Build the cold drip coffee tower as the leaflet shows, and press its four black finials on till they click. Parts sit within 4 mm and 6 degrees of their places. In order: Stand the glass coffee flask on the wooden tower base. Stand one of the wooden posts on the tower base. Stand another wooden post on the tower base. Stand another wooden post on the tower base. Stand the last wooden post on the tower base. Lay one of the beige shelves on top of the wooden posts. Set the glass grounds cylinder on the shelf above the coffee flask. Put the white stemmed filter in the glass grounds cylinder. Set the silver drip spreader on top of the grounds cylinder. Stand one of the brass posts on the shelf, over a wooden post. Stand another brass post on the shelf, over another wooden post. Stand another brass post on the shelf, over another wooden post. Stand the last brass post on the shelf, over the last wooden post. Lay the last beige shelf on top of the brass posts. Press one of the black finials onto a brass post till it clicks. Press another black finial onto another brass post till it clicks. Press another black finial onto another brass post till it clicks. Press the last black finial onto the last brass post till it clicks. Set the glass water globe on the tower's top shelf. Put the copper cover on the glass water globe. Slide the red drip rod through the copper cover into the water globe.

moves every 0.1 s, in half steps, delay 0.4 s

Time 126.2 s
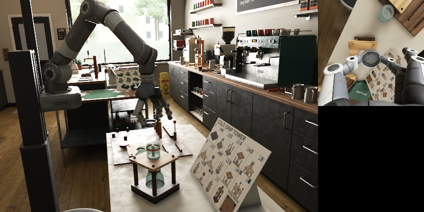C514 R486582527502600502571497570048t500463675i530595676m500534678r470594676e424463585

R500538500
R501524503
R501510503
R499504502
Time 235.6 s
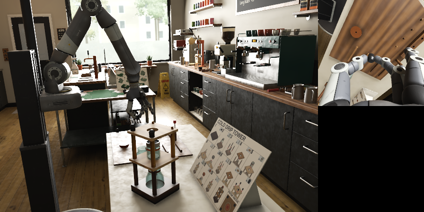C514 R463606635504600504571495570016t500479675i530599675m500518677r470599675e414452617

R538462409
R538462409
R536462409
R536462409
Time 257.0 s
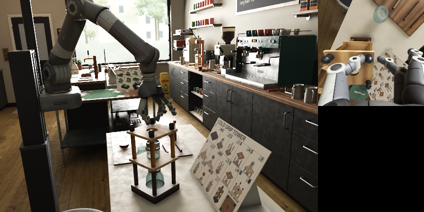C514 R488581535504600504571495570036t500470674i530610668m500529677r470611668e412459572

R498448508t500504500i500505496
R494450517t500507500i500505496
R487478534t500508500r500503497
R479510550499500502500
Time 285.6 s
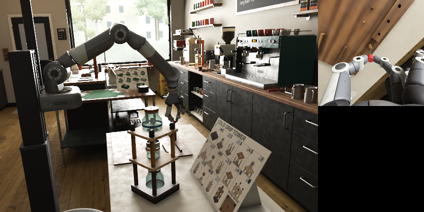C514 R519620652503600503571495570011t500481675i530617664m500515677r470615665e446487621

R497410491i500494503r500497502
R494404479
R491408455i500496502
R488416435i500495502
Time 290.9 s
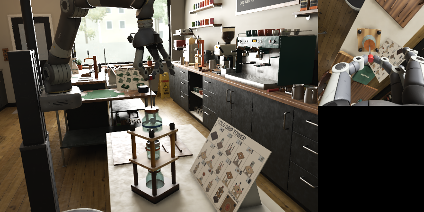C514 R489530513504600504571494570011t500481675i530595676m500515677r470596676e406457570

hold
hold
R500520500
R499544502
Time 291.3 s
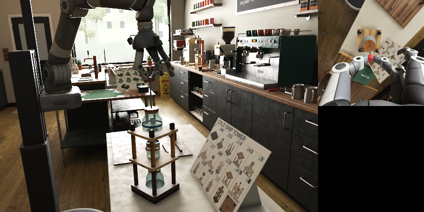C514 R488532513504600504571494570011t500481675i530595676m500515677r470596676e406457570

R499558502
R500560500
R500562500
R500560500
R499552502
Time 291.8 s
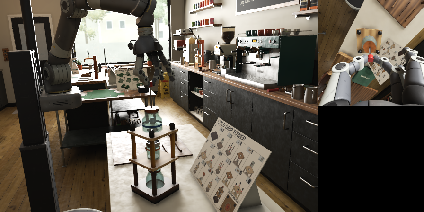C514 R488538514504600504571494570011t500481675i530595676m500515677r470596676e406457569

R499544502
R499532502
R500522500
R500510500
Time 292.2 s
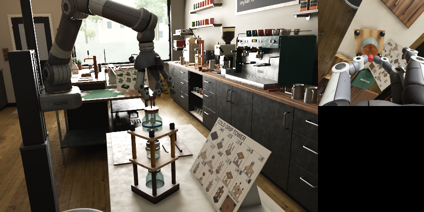C514 R488552514504600504571494570011t500481675i530595676m500515677r470596676e408459568

hold
hold
hold
Rt500521491m500467483r500499500
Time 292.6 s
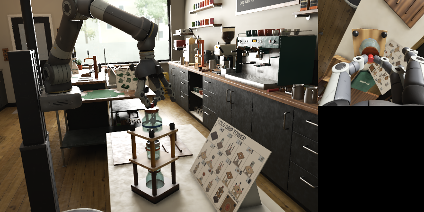C514 R489558514504600504571494570011t500481675i530595676m500515677r470596676e409460566

R500498500t500507498m500488496
Rt500499500m500501500r500501500
Rt500498500m500502500r500501500
Rt500497499m500502499
Rt500496499m500503499
Rt500489500i500515492m500511500r500514492
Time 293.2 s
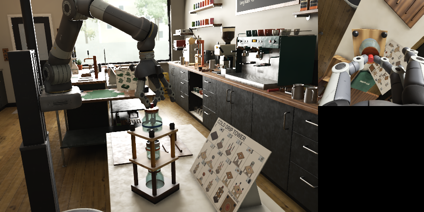C514 R488558514504600504571494570012t500481675i530595676m500515678r470595676e409460566

Rt500491501i500520489r500517490
R500498500t500495501i500519488r500516490
R500482500i500515489m500502500r500515489
R498458499i500511491r500512491
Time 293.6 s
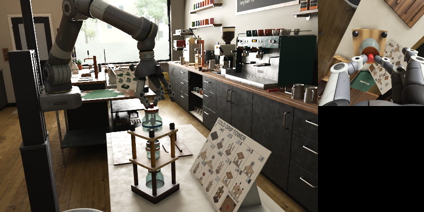C514 R488558514504600504571494570018t500477675i530595676m500519677r470596676e409460566

R494434504r500509493
R486420510499500502500t500497500i500504497m500503500
R472416522499500504500t500488500i500502498m500511500r500502498
R455420534497500503500m500512500
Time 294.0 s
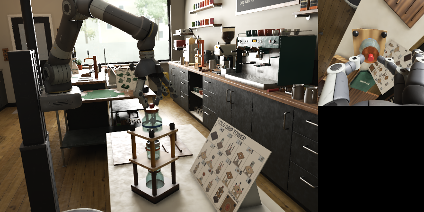C514 R489557514504600504571494570036t500470675i530616664m500528678r470615664e409460567

R442428542496500505500
R436438549498500506500
R438456547498500506500i500503497
R442472542i500503497
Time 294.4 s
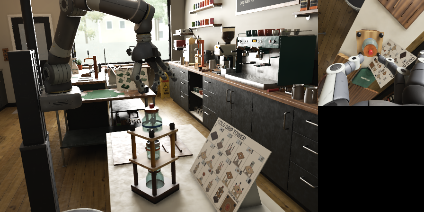C514 R485540516504600503571495570043t500466676i530625657m500532678r470624658e404454572

R453496533i500503497
R467522523i500506494
R482540511
R494544504
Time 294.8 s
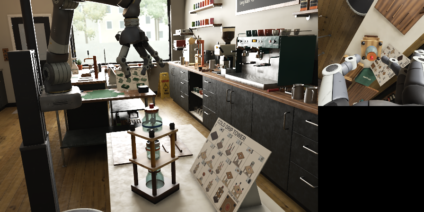C514 R472527526502600500571499570059t500458676i530619662m500541678r470624657e392445583

R499536502
R499524502
R497512501
hold
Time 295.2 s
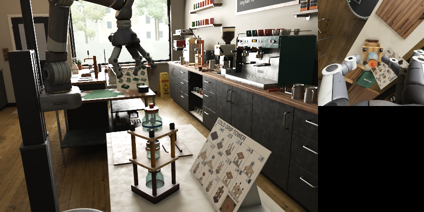C514 R465530531501600500571499570060t500458676i530618663m500541678r470624657e386442589

hold
hold
hold
hold
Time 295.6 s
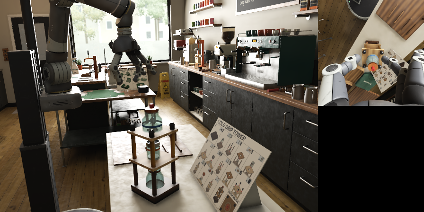C514 R464536532500600500571500570060t500458676i530619662m500541678r470624657e387442588

hold
hold
hold
hold
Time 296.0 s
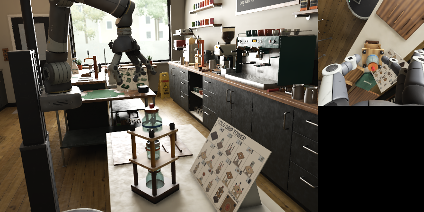C514 R464536532500600500571500570060t500458676i530619662m500541678r470624657e386442588

hold
hold
hold
hold
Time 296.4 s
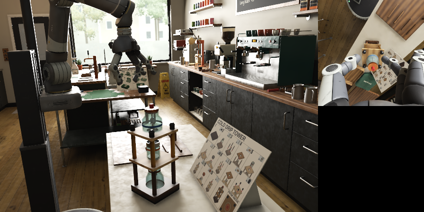C514 R464536532500600500571500570060t500458676i530619662m500541678r470624657e386442588

done
